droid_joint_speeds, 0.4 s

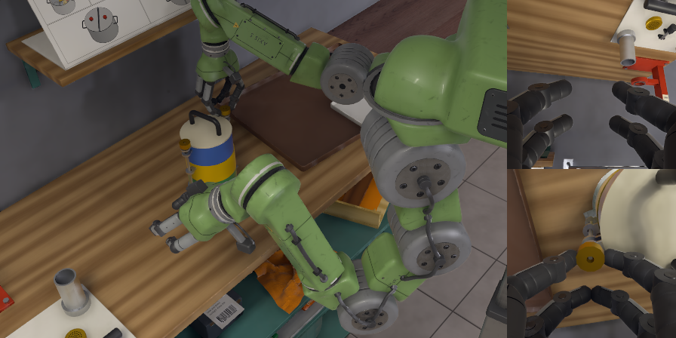R joints -13 33 41 44 115 151 61, 635 -83 189, 6 -3 -100, 37 93 0, 19, tips 18 -18 147, 18 17 147, -18 6 143, -18 -7 143. L joints 39 -15 34 139 149 148 15, 420 321 277, 75 1 -67, -2 100 0, 35, tips 18 26 147, 18 -26 146, -18 -26 146, -18 26 146. Torso joints 737. Base. Camera -103 784 997, 45 -59 -67, -83 -56 -6

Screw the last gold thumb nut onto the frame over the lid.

[0.00, -0.01, 0.00, -0.03, -0.25, 0.21, 1.49, 0.97, 0.000, 0.000, 0.000, 0.000, 0.000, 0.000, 0.000, 0.000, 0.000, 0.000, 0.000, 0.000, 0.00, 0.00, -0.05, 0.02, 0.03, -0.05, 0.03, 0.71, 0.000, 0.000, 0.000, 0.000, 0.000, 0.000, 0.000, 0.000, 0.000, 0.000, 0.000, 0.000, 0.008, 0.000, 0.000, 0.000]
